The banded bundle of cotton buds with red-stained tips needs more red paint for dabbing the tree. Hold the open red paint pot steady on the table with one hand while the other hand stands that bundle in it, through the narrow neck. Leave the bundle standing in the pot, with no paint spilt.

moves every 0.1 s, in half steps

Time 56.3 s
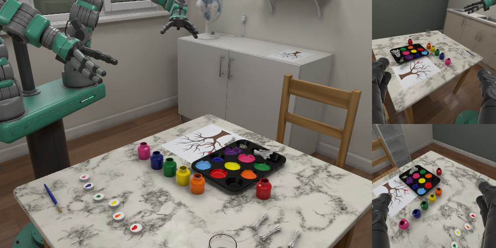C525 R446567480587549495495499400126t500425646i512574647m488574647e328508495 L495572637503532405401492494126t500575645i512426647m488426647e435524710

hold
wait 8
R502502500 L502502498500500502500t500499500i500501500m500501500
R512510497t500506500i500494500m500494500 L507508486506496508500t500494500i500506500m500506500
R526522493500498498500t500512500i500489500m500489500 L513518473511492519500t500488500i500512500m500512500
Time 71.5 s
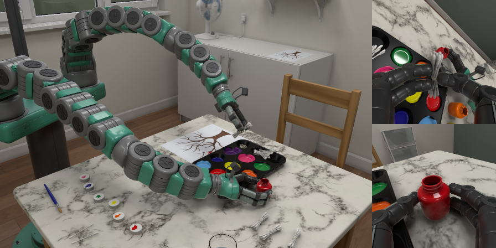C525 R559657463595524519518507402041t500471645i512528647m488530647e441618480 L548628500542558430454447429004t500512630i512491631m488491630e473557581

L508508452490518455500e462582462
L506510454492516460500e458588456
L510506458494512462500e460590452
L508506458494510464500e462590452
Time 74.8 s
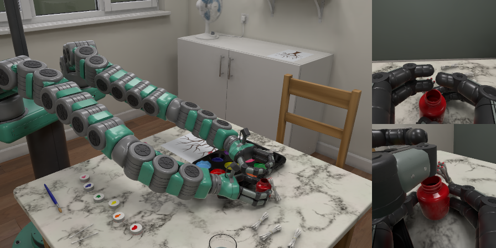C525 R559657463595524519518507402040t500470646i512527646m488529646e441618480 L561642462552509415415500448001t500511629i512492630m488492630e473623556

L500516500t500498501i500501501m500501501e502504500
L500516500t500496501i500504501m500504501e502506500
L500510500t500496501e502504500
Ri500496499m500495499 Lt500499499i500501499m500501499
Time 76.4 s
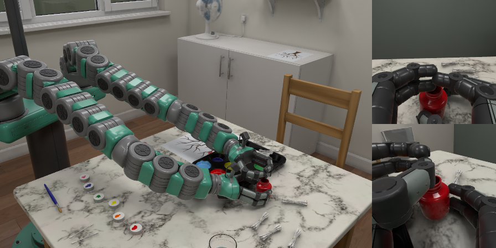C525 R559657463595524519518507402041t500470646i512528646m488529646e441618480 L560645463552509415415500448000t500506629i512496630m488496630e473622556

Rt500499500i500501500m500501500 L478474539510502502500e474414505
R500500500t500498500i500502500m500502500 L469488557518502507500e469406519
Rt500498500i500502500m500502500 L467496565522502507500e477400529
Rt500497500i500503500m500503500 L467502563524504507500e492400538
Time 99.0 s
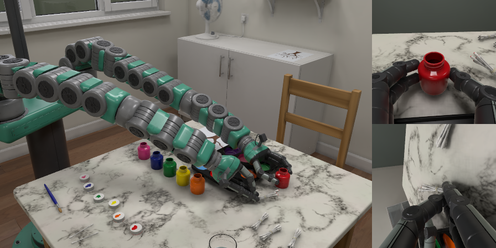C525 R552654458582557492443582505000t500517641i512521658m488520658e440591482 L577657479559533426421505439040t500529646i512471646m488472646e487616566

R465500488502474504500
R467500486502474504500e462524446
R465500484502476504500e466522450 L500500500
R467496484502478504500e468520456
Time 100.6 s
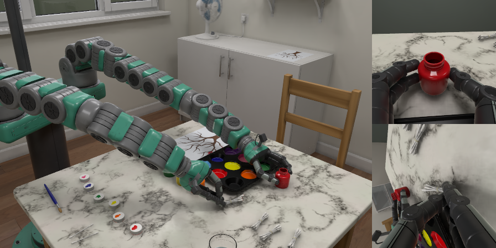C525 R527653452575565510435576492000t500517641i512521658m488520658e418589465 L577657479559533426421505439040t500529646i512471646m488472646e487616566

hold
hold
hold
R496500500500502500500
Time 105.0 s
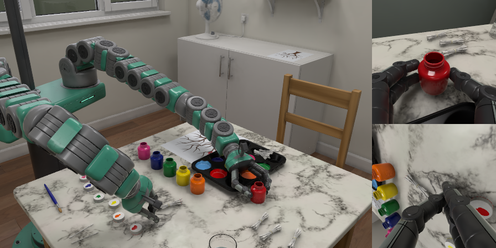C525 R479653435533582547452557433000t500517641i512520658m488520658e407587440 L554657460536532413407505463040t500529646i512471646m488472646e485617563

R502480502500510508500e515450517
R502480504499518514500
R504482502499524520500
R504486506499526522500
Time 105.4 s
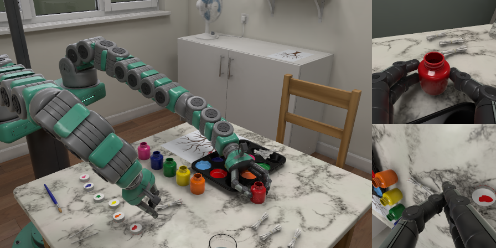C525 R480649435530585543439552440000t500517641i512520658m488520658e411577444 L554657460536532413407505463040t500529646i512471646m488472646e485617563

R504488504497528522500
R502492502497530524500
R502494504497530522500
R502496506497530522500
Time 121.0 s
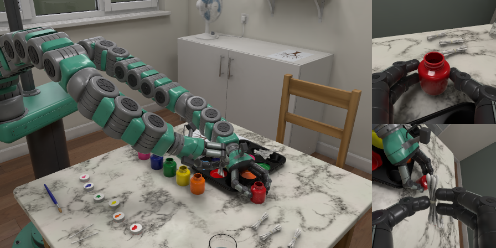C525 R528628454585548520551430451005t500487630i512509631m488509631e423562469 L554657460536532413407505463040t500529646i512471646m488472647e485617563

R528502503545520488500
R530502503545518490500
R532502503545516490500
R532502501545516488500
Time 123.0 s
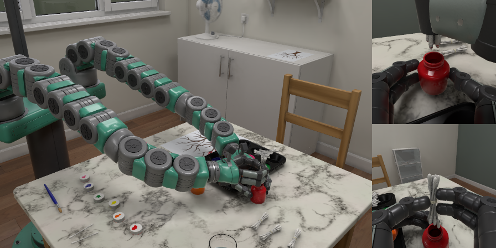C525 R558636459597509523523500403005t500487630i512510631m488510631e439609473 L554657460536532413407505463040t500529646i512471646m488472647e485617563

R504510500
R502510500
R500512500
R500512500
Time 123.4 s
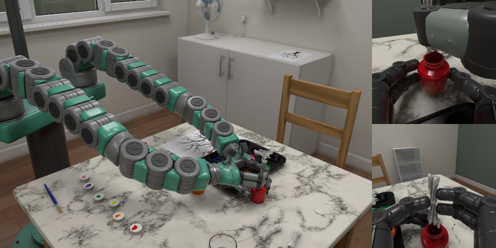C525 R558638459597509523523500403005t500487630i512510631m488510631e439613473 L554657460536532413407505463040t500529646i512471646m488472647e485617563

Lm500506499
hold
hold
R500504500
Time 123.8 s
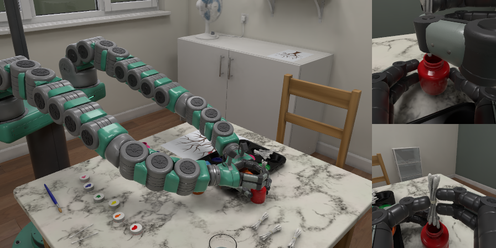C525 R558639459597508523523500403005t500487630i512510631m488509631e439614473 L554657460536532413407505463040t500529646i512471646m488472647e485617563

R498506500
R498508500
R500508500
R500510500
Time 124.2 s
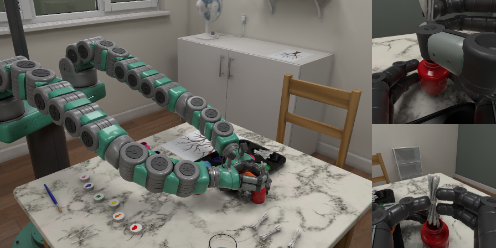C525 R558641459597509523523500403005t500487630i512510631m488510631e438615473 L554657460536532413407505463040t500529646i512471646m488472647e485617563

R500510500
R500510500
R500510498
R498510498
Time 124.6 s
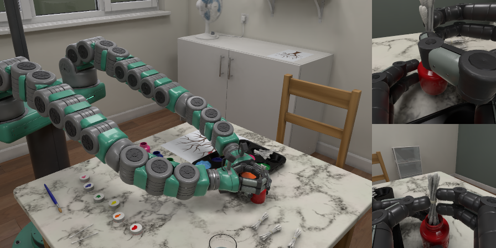C525 R558643459597509523523500403005t500487630i512510631m488510631e438618473 L554657460536532413407505463040t500529646i512471646m488472647e485617563

R498510500
R500506500
hold
hold
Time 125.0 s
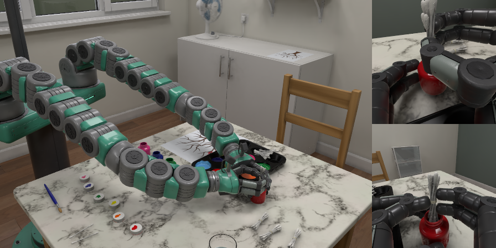C525 R558644459597508523523500403005t500487630i512510631m488510631e438620473 L554657460536532413407505463040t500529646i512471646m488472647e485617563

hold
Rt500501499i500499500m500499500
Rt500499500i500499500m500499500
Ri500501500m500501500
Rt500498500i500502500m500502500
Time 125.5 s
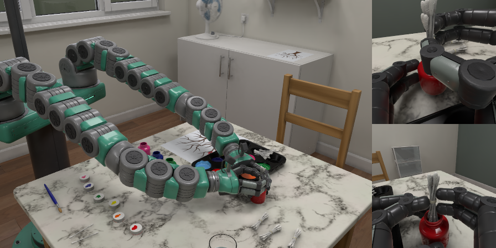C525 R558644459597508523523500403007t500486630i512510631m488510631e438620473 L554657460536532413407505463040t500529646i512471646m488472647e485617563

hold
hold
Rt500499500i500503500m500503500
hold
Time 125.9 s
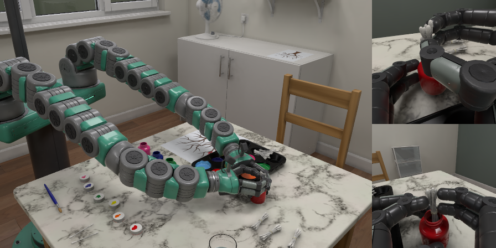C525 R558644459597508523523500403010t500484630i512512631m488512631e438620473 L554657460536532413407505463040t500529646i512471646m488472647e485617563

hold
hold
Rt500496500i500505500m500505500
Rt500491500i500510500m500510500
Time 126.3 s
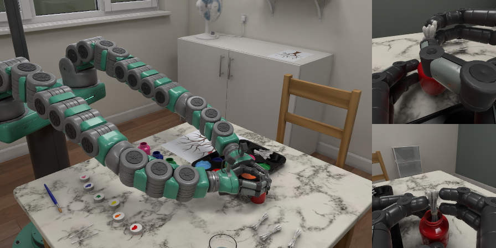C525 R558644459597508523523500403014t500484630i512515631m488515631e438620473 L554657460536532413407505463040t500529646i512471646m488472647e485617563

hold
hold
hold
hold
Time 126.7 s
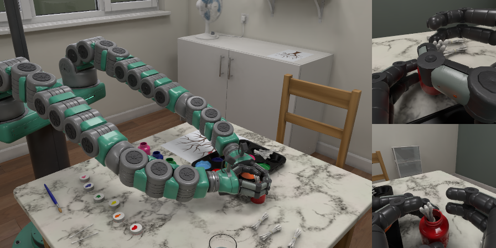C525 R558644459597508523523500403031t500475630i512524631m488523631e438620473 L554657460536532413407505463040t500529646i512471646m488472647e485617563

hold
hold
R492498498
R476494495
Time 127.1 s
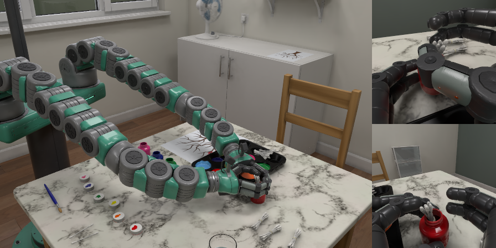C525 R557644459597508523523500403032t500475630i512524631m488524631e438619473 L554657460536532413407505463040t500529646i512471646m488472647e485617563

R461484488500500506500
R447472482497500512500
R439460477495500522500
R435450475493498530500e463366482
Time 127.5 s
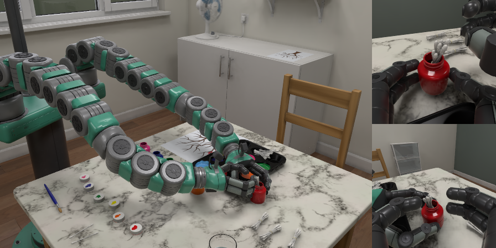C525 R546639455596515522522500402032t500475630i512524631m488524631e433598471 L554657460536532413407505463040t500529646i512471646m488472647e484617563

R435444471492498536500e461366480
R439446473492498536500
R447456474493498532500
R463468480495498524500
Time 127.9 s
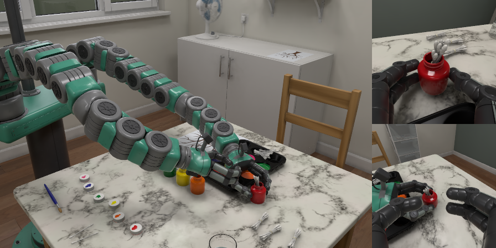C525 R534629449590537521523500403032t500475630i512524631m488524631e425573467 L554657460536532413407505463040t500529646i512471646m488472647e484617563

R477480487497500516500 L500500500
R488494493
L498500500
R500500500
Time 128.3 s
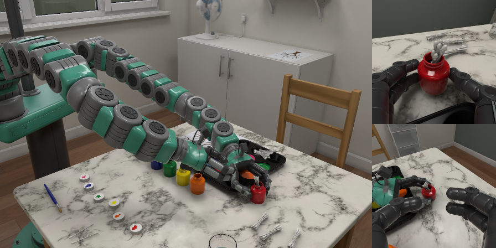C525 R531627448588544521523500403032t500475630i512524631m488524631e424567466 L554657460536532413407505463040t500529646i512471646m488472647e485617563

hold
hold
R516508503500502496500 L500500498
R534516506500504490500
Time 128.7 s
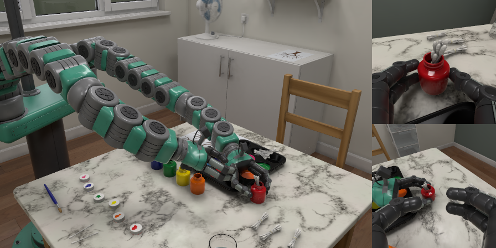C525 R532627448588543520522500403032t500475630i512524631m488524631e424568466 L554657460536532413407505463040t500529646i512471646m488472647e485617563

R554524511503506484500
R566528511503508478500
R569530513503508476500
R567536515503508478500
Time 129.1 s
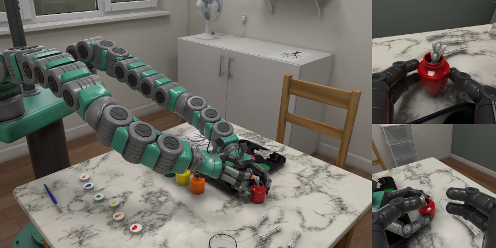C525 R545633451593531518519500402032t500475630i512524631m488524631e433585471 L554657460536532413407505463040t500529646i512471646m488472647e484617563

R558528511503508480500
R545530512503506486500
R530522509
R518518509
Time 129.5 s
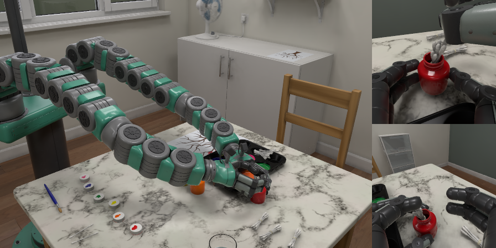C525 R555639453596522515516500401032t500475630i512524631m488524631e438601475 L554657460536532413407505463040t500529646i512471646m488472647e484617563

R508512502
R504514500500502498500
R502514500
R502512500
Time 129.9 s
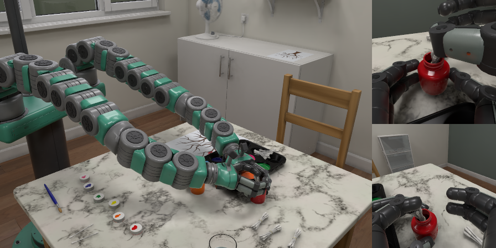C525 R556641454597521515515500401032t500475630i512524631m488524631e439605476 L554657460536532413407505463040t500529646i512471646m488472647e484617563

R502510498
R502510498
hold
hold
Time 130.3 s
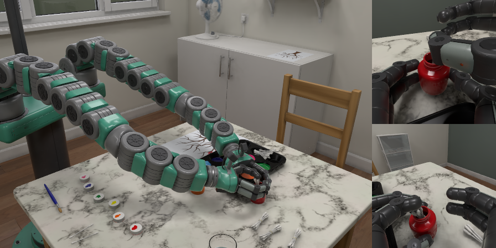C525 R556644453597521514515500401032t500475630i512524631m488524631e439607476 L554657460536532413407505463040t500529646i512471646m488472647e484617563

Rt500500499
hold
R498498500
R494486500
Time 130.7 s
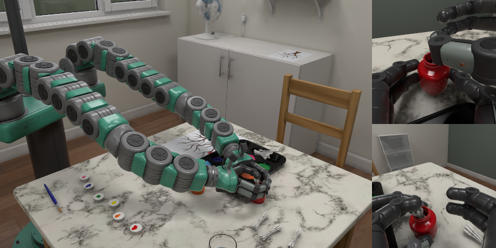C525 R556644454597521514515500401031t500475629i512524631m488524631e439607476 L554657460536532413407505463040t500529646i512471646m488472647e484617563

R488472495500500502500t500500501 Li500505499m500506498
R470464489497502512500e486424499 Lt500497499i500502500m500502499
R451462486497504522500e478398505 Lt500504500i500496500m500496500
R437458485497504528500e468384507 Lt500509500i500493500m500492500
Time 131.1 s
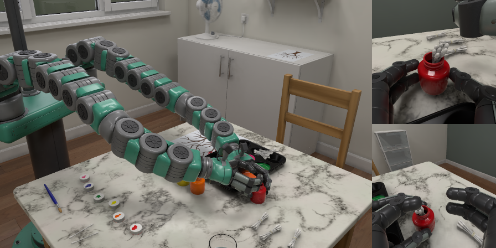C525 R550637452595528513513500401031t500475630i512524631m488524631e437592477 L554657460536532413407505463042t500530646i512470647m488471647e484617563

R429464483499504532500e462386500 Lt500509500i500492500m500491500
R431464483499506532500e460388490 L500500502
R437466483497504528500 Lt500503500i500497500m500497500
R453474488497502522500
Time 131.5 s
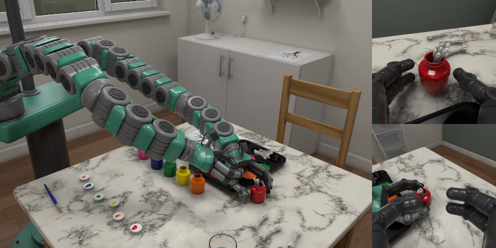C525 R535630448588546508509500400031t500475630i512524631m488524631e428570476 L554657460537532413407504463058t500538646i512463647m488463647e485617563

R466486490497502516500 Le498490496
R484492495498502510500 L496494510e506466508
R494498496500500506500 L489484524e513444529
L486472541504500502500e514426545
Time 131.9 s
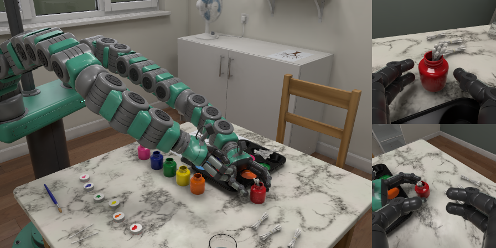C525 R531628447585553507508500400031t500475630i512524631m488524631e426562475 L553655462537532413407505463058t500538646i512463647m488463647e486612566

R500502500 L482468549508502504500e508416546
L482452551514504507500e502392534
R500500502 L482446551520504511500e495376520
L482438549521504513500e490366508
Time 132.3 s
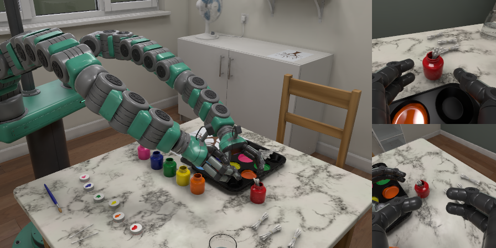C525 R531628446584553507508500400031t500475630i512524631m488524631e426562474 L549647473534540415407504464058t500538646i512463647m488463647e486592574

L484440549523504513500e486368497
L482452539519504513500
L489460528514502511500
L489478514510502506500
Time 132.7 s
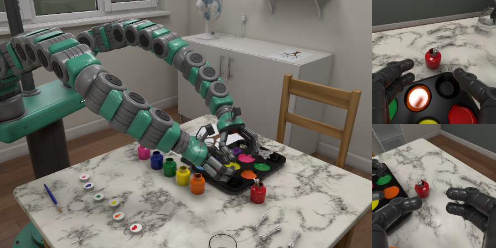C525 R531628446584553507508500400031t500475630i512524631m488524631e426562474 L546638481530551420406501466058t500538646i512463647m488463647e484571575

hold
R500500500
hold
hold
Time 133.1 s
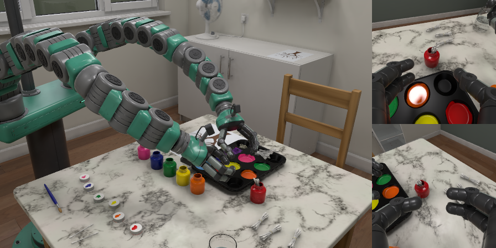C525 R531628446584553507508500400031t500475630i512524631m488524631e426562474 L545636482528555421406500467058t500538646i512463647m488463647e483569574

hold
hold
hold
hold
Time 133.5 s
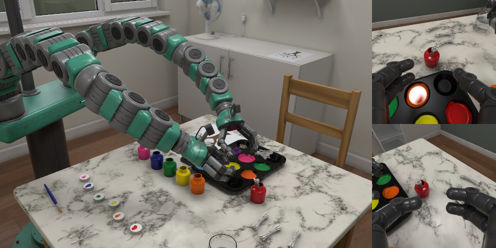C525 R531628446584553507508500400031t500475630i512524631m488524631e426562474 L545636482528555421406500466058t500538646i512463647m488463647e483569574

hold
hold
hold
hold
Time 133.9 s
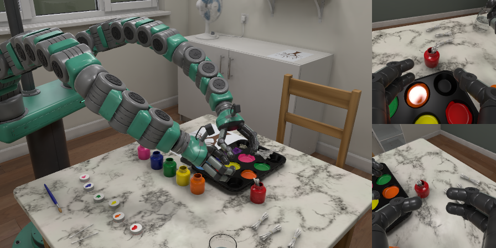C525 R531628446584553507508500400031t500475630i512524631m488524631e426562474 L545636482528555421406500466058t500538646i512463647m488463647e483569574

done
